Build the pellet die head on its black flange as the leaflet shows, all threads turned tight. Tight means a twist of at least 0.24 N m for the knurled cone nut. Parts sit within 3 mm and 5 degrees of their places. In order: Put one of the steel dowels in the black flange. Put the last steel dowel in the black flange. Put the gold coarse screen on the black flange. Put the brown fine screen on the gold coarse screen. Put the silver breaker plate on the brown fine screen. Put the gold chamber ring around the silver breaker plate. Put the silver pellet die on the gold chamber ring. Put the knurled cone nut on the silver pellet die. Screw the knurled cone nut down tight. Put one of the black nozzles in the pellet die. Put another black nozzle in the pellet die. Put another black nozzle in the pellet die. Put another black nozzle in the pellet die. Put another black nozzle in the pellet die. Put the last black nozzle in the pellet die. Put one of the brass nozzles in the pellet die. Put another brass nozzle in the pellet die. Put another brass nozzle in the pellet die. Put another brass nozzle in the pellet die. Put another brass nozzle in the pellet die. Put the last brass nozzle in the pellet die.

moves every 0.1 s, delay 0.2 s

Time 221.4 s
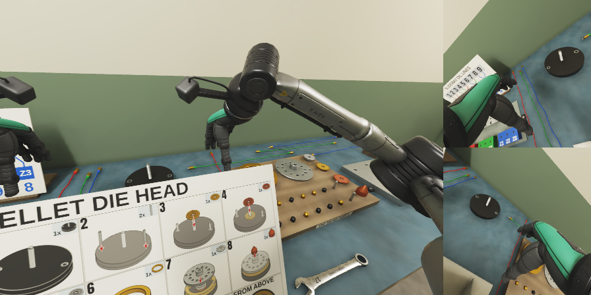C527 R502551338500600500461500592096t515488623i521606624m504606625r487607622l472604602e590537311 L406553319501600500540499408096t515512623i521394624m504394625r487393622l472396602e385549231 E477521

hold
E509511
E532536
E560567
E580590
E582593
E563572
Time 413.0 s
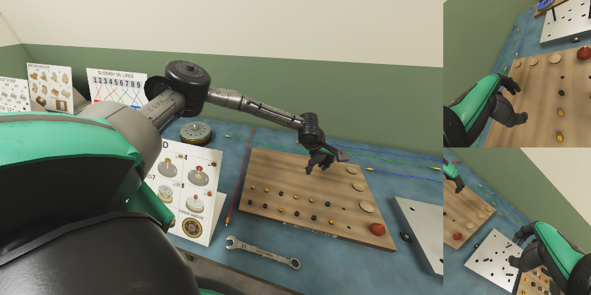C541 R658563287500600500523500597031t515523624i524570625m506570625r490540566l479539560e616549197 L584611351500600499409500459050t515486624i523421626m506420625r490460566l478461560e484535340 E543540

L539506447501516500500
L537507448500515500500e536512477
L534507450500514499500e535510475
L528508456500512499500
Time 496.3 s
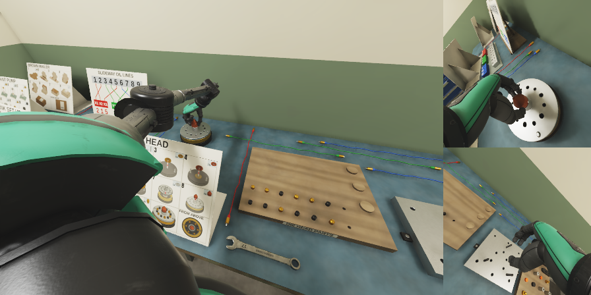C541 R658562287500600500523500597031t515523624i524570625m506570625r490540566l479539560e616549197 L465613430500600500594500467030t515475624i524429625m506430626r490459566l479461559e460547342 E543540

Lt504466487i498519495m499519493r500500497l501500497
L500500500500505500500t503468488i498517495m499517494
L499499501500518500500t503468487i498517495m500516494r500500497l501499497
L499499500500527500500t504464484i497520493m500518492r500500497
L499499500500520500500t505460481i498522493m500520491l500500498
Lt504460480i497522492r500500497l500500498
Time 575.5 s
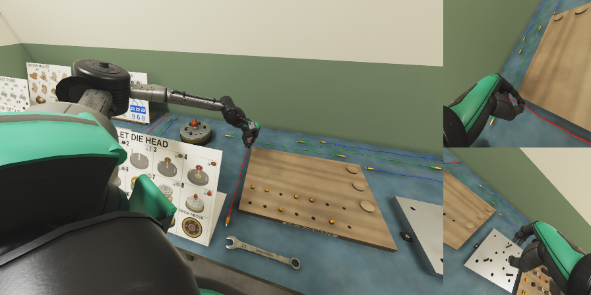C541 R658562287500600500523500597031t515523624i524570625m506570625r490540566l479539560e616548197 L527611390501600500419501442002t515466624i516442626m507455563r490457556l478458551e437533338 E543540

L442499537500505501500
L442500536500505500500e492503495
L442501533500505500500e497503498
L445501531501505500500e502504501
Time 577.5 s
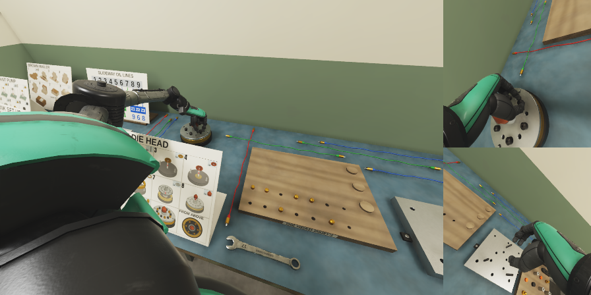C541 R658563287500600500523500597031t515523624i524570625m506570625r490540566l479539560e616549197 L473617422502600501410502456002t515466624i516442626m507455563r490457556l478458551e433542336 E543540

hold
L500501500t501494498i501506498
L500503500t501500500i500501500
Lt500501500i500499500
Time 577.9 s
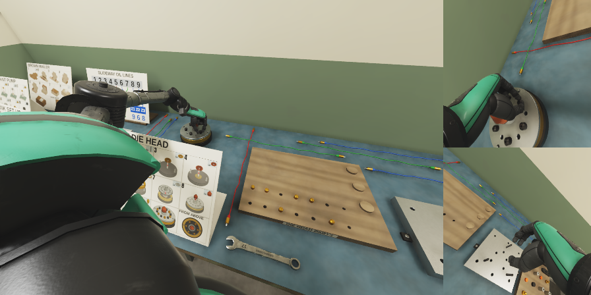C541 R658563287500600500523500597031t515523624i524570625m506570625r490540566l479539560e616549197 L473618422501600501410502456002t515466624i516442626m507455563r490457556l478458551e433542336 E543540

L500499500t500501500i500498500
L500493500t500502500i500498500
L500487500t500503500i500497500
L505481500500497500500t500506500i499493500m500500502r500502504l500501503
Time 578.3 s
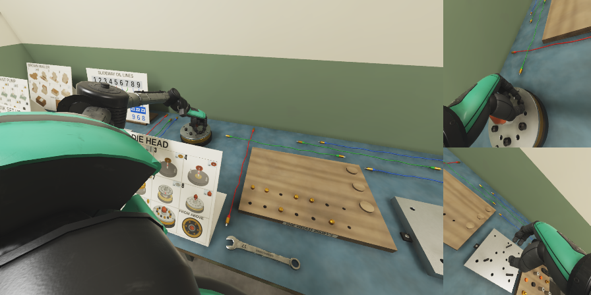C541 R658563287500600500523500597031t515523624i524570625m506570625r490540566l479539560e616549197 L473619422501600501410502456005t515468624i516441626m507455563r490457556l478458551e434543336 E543540

L513479501500492500500t500503500m500503504r500501503
L528481503500483500500m500501507r500502507l501502506
L541485503500475500500i500499499m500500504e501484502
L547489501500472500500m500500503r500500504l500500503
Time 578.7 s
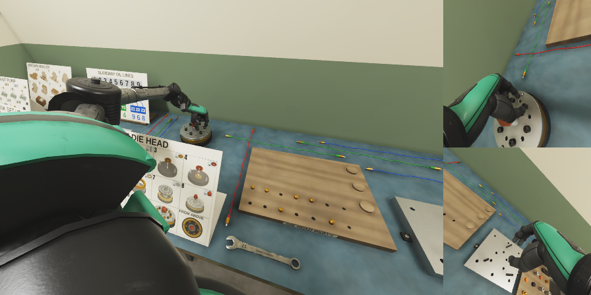C541 R658563287500600500523500597031t515523624i524570625m506570625r490540566l479539560e616549197 L475612422501600501413502451012t515473624i515434626m507456565r490458559l478459553e431540335 E543540

L546492499500471500500m499500502r500500502l500500502
L545495497500471500500r500500502
L544496495500471499500m500500502e522494508
Re500502501 L543498493501471499500m500500502l501500501e524500508
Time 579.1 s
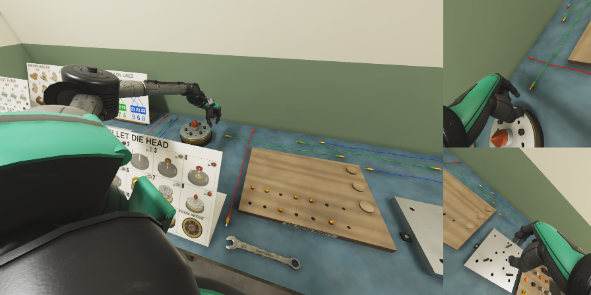C541 R658563287500600500523500597031t515523624i524570625m506570625r490540566l479539560e616549197 L492608422500600500436500423012t515472624i515433625m507457570r490459564l478460558e433534337 E543540

L543500491501470500500m500500502r500500501e530504509
L549499485501465500500m500499502e540501509
L553503475500460500500e553501509
L552505465500459500500e559499506
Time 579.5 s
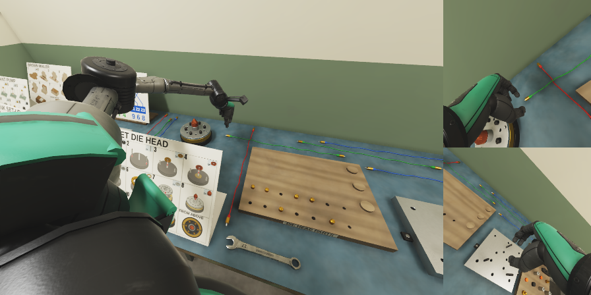C541 R658562287500600500523500597031t515523624i524570625m506570625r490540566l479539560e616548198 L508607420501600500466501406012t515472624i515433625m506457572r490459565l479461559e443532340 E543540

L547507457500461500500
L536510448500466500500
L526511442500470500500
L515512439500475500500e525504497
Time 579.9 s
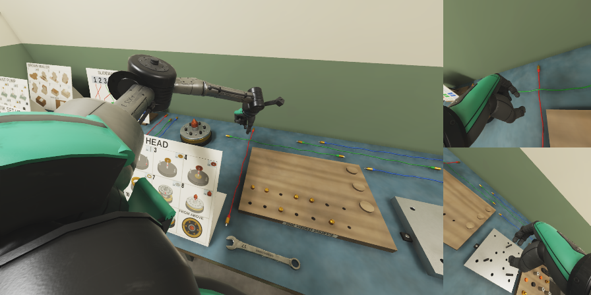C541 R658563287500600500523500597031t515523624i524570625m506570625r490540566l479539560e615549198 L530609407501600500525500403013t515472624i515433625m506456574r490459566l479461559e465533343 E543540

L507513437499479500500e515502497
L498513436499483500500e506504499
L492513436498485500500e501505500
L486515438498488500500e496507501
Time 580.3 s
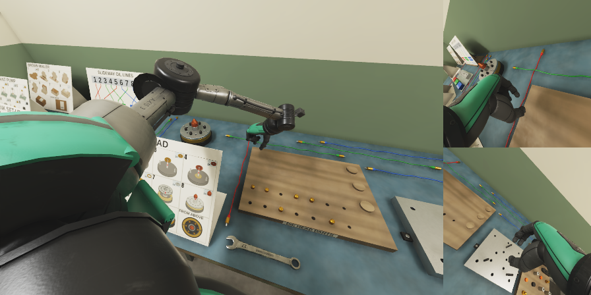C541 R658562287500600500523500597031t515523624i524570625m506570625r490540566l479539560e616549198 L539613383501600502558501418013t515472624i515433625m506456574r490459566l479461559e476534342 E543540

L483514442498491500500e494506501
L482513451498493500500e496506500
L483512461498495501500e496505500
L487511474
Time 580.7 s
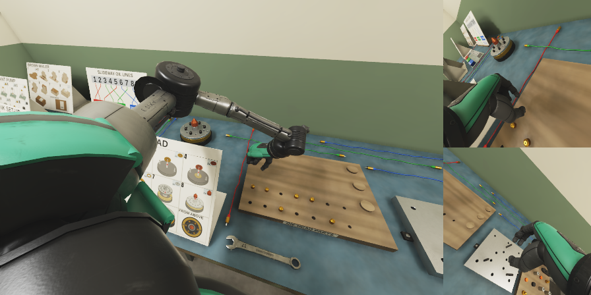C541 R658562287500600500523500597031t515523624i524570625m506570625r490540566l479539560e615549198 L535618358501600502570500429013t515472624i515433625m506456574r490459566l479461559e475536342 E543540

L491510484499498501500
L496506493
L498502497
hold
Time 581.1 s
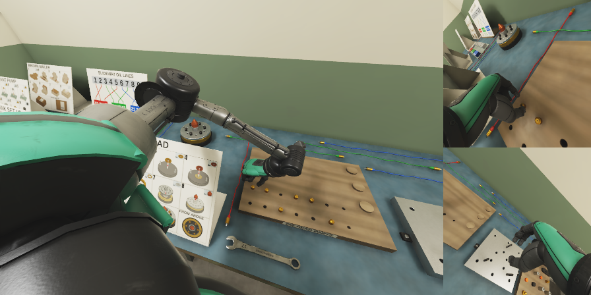C541 R658563287500600500523500597031t515523624i524570625m506570625r490540566l479539560e616549198 L530624347501600501574500433013t515472624i515433625m506456574r490459566l479461559e474539342 E543540

hold
L500507498t500497500i500501500
L501515497499500500500t500495500i500503500
L501514498
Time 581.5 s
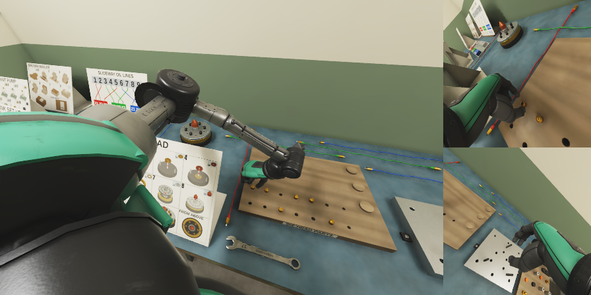C541 R658563287500600500523500597031t515523624i524570625m506570625r490540566l479539560e616549198 L529624346500600501574500433012t515472624i515433625m506456574r490459566l479461559e474540342 E543540

L500507499t500495500i500504500
L500502500t500496500i500504500
Lt500496500i500504500
Lt499496500i500504500
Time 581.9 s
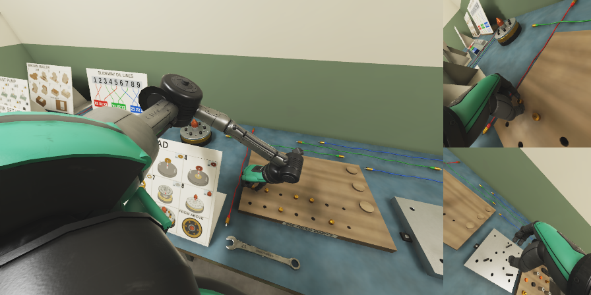C541 R658563287500600500523500597031t515523624i524570625m506570625r490540566l479539560e615549197 L530629345500600500574500433005t515467624i516437625m506456574r490459566l479461559e475542341 E543540

Lt500499500i500501500
Lt500495498i501505498m500500499r500500499
Lt501491497i502509497m500500497r500500497l500500497
L500499500t501489496i502510497
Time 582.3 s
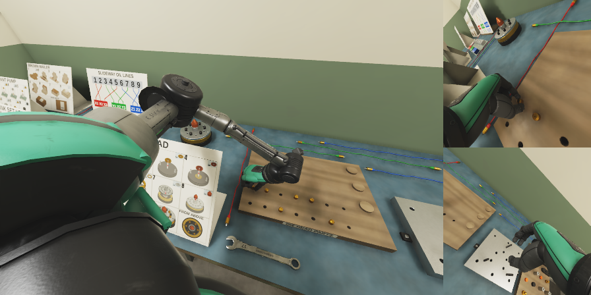C541 R658563287500600500523500597031t515523624i524570625m506570625r490540566l479539560e616549198 L530629345500600500574500433002t515465625i515439626m506456574r490459566l479461559e475542342 E543540

L500494500m500500497r500500497
L499488500i501510497m500500497r500500497l501499498
L496479504t501490497m500500497l501499498
L492471509m500500497r500500497l501499498e486483503
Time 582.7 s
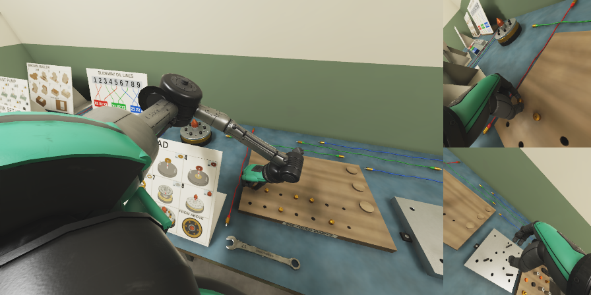C541 R658563287500600500523500597031t515523624i524570625m506570625r490540566l479539560e615549198 L530628345500600500574500433001t515463624i516439625m507456570r490459562l479461556e475542342 E543540

L483467521500501501500m500500497l500500498
L473467531500502501500m500500497r500499497l500500498
L465469540500503500500
L462472545500503500500m500500497r500499498l500499498
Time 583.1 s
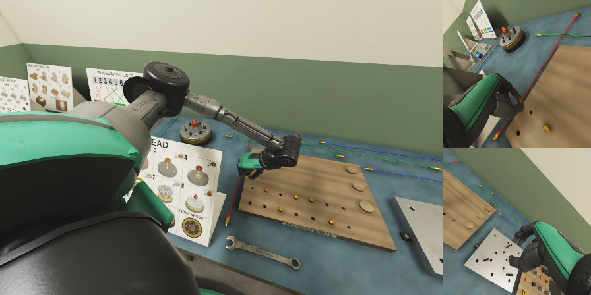C541 R658563287500600500523500597031t515523624i524570625m506570625r490540566l479539560e615549198 L525616351500600500574500432001t515464624i516440625m507456567r490459559l479460554e469536343 E543540

L460475547500503500500e453489494
L460478548501503500500m500499498r499499498
L460480548501503500500
L459482548501503501500
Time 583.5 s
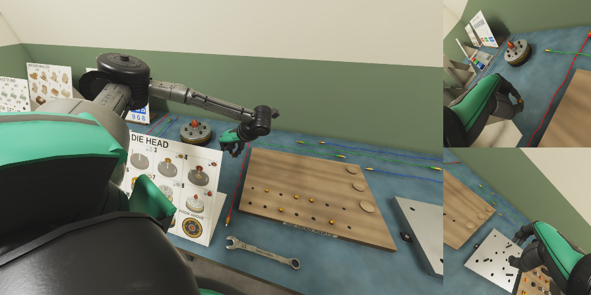C541 R658562287500600500523500597031t515523624i524570625m506570625r490540566l479539560e616549197 L509605369501600499571499429001t515463624i516440625m507456563r490458557l479459551e449531341 E543540

L459485549501503501500
L458487550501503500500
L458489550501503500500e479501490
L457492550500503500500e485501492
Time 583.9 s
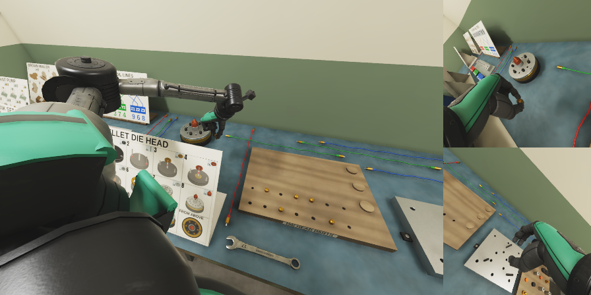C541 R658562287500600500523500597031t515523624i524570625m506570625r490540566l479539560e616549198 L492598388500600500567500426001t515463624i516439625m507455563r490458556l478459551e434531337 E543540

L458495550501503500500e490501495
L458500550501503500500e495503498
L458504551501503501500e501502501
L459509550501503501500e508501504
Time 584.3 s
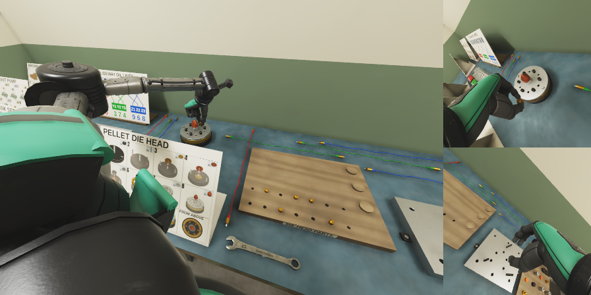C541 R658563287500600500523500597031t515523624i524570625m506570625r490540566l479539560e616549198 L475596409501600500564499423001t515463624i516439625m507455563r490458556l478459551e427532334 E543540

L462518546501503500500e514503507
L467526541501503500500e520505510
L476533529
L486533518501502500500
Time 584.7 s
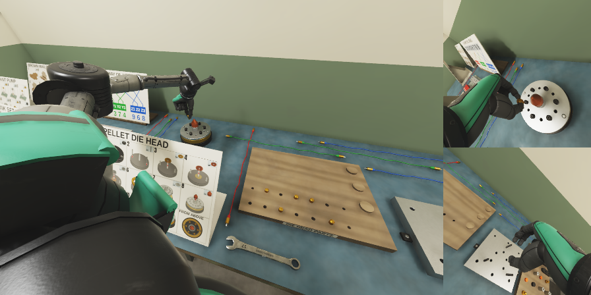C541 R658563287500600500523500597031t515523624i524570625m506570625r490540566l479539560e616549197 L458601428501600499561499421001t515463624i516439625m507455563r490458556l478459551e430533335 E543540

L495528509
L499520504
L500510501
hold
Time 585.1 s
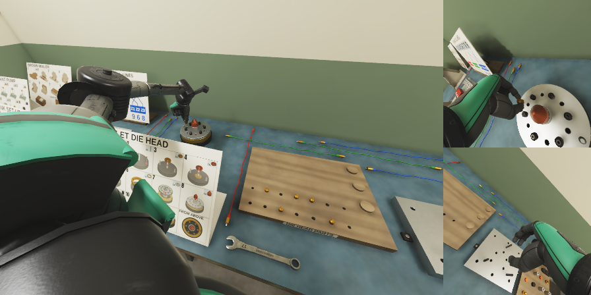C541 R658562287500600500523500597031t515523624i524570625m506570625r490540566l479539560e616549197 L452612435501600500559499419001t515463624i516439625m507455563r490458556l478459551e437536338 E543540

L500500499
hold
hold
L502504499500499500500
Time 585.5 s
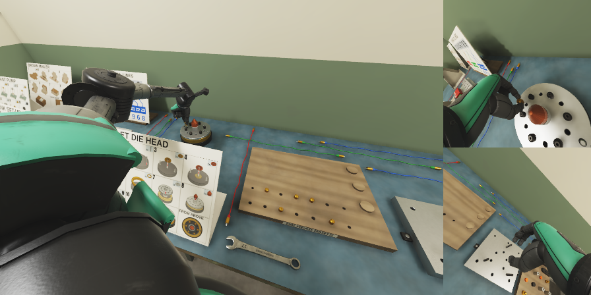C541 R658562287500600500523500597031t515523624i524570625m506570625r490540566l479539560e616549198 L452614435501600500559500419001t515463624i516439625m507455563r490458556l478459551e438537339 E543540

L504508499500498501500
L503510499
L501509500
hold
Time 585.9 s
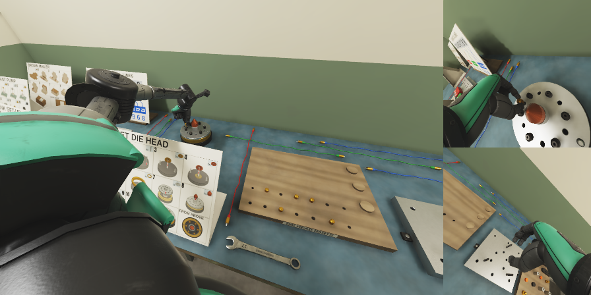C541 R658562287500600500523500597031t515523624i524570625m506570625r490540566l479539560e616549198 L453616435500600500560500420001t515463624i516439625m507455563r490458556l478459551e439538339 E543540

L500502500
hold
hold
L500501500t501495499i501505499
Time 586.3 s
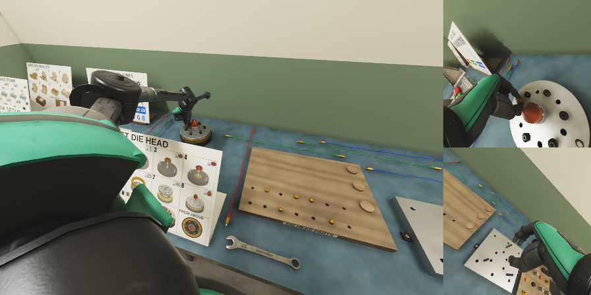C541 R658562287500600500523500597031t515523624i524570625m506570625r490540566l479539560e616549198 L453618435500600500561500420001t515464624i516440625m507455563r490458556l478459551e441539339 E543540

L500503500t500501500i500501500
Li500499500
L500500500t500501500i500498500
L500493500t500501500i500498500
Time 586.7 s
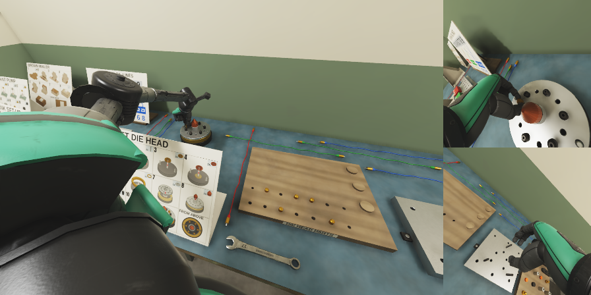C541 R658562287500600500523500597031t515523624i524570625m506570625r490540566l479539560e616549198 L453619435500600500561500420003t515465624i516439626m507455563r490458556l478459551e441539339 E543540

L500486499t500503500i500497500
L501477499t500507500i500496500m500502503r500500503l500500502
L503471496i499498500m500501504r500501504l500501503
L511465488i499499500m500500506r500503504l501502506
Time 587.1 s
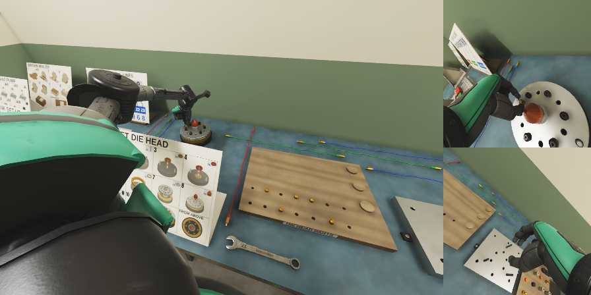C541 R658562287500600500523500597031t515523624i524570625m506570625r490540566l479539560e616549198 L453617435500600500561500420006t515466624i516436625m507455563r490458556l478459551e440538339 E543540

L521463477m500500504r500501505l501502505e478484491
L533468465m500502505l500500503
L542477455m500501504r500499503l500500502
L547488449r500500502l500500502
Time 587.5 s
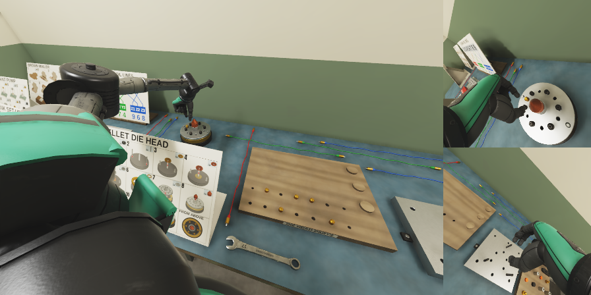C541 R658563287500600500523500597031t515523624i524570625m506570625r490540566l479539560e616549197 L458604430500600501560500420012t515472624i515434626m507456569r490460561l479461557e433534336 E543540

L549495448m499500502r500500502
Re500501500 L549502448m499499502e506496503
L549506447r500500501e512495506
L549509447499499499500e518495508
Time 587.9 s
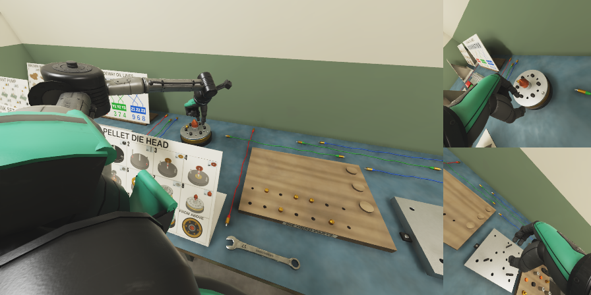C541 R658563287500600500523500597031t515523624i524570625m506570625r490540566l479539560e616549198 L478597409500600501560501420012t515472624i515434626m506458573r490459565l478461559e428532334 E543540

L549512447e523496510
L548514448e531497512
L548516448e536499513
L548517449e541500511
